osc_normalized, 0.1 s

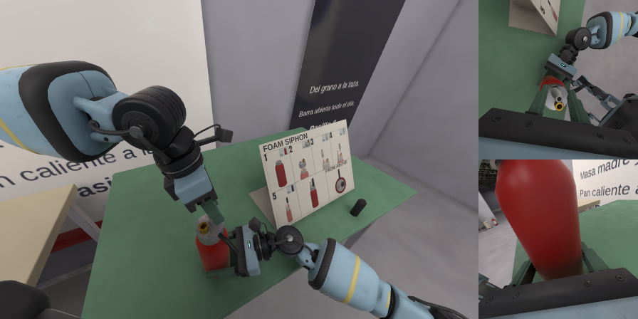R 368 129 55, -29 94 -19, 95 30 0, 76. L 386 110 240, 4 -30 -95, -82 -56 14, 37. Base. Head 12 37. Camera 200 18 523, 78 17 -60, 21 -98 0

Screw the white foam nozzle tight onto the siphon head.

[0.000, 0.000, 0.000, 0.000, 0.000, 0.000, -0.17, 0.001, 0.007, 0.007, 0.019, 0.085, 0.284, 0.33, 0.000, 0.000, 0.000, 0.000, 0.000]
